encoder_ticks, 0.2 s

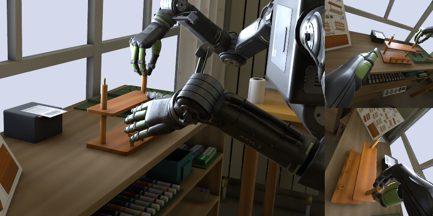R joints 28 58 -11 121 76 -83 -7, 425 -264 175, 5 -1 -100, 71 70 3, 7, tips 16 34 124, 24 56 125, 6 56 125, -10 43 56, -22 42 51. L joints -5 51 11 122 103 -72 21, 335 201 158, -34 -75 -57, -93 37 7, 28, tips 56 -104 74, 26 -141 100, 4 -153 102, -18 -145 97, -40 -123 85. Torso joints 384. Base. Camera 372 1247 469, 0 -97 -26, -100 -1 6
2370,2704,1927,3425,2918,1106,1965,7,16,34,124,24,56,125,6,56,125,-10,43,56,-22,42,51,1987,2630,2173,3432,3218,1233,2284,28,56,-104,74,26,-141,100,4,-153,102,-18,-145,97,-40,-123,85,384,0,0,2048

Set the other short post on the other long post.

2370,2702,1921,3423,2914,1105,1965,0,16,44,121,23,53,124,6,48,121,-10,43,56,-21,41,51,1987,2630,2173,3432,3218,1233,2284,28,56,-104,75,27,-144,96,4,-152,103,-18,-145,97,-40,-124,84,384,0,0,2048
